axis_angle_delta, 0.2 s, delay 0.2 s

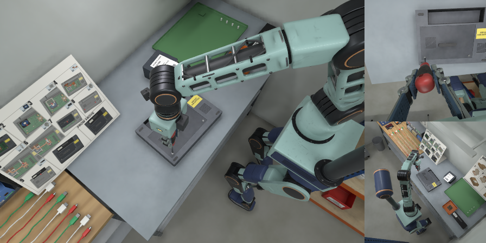R 379 366 196, 0 -1 -100, 16 -99 1, 31. Base. Camera 177 574 884, 27 -36 -89, -79 -61 0

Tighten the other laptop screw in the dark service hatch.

position: 0.2 -0.2 0.0; rotation: 0.01 0.01 1.00 53.7; gripper: 2.2
base: 0.0 0.0 0.0
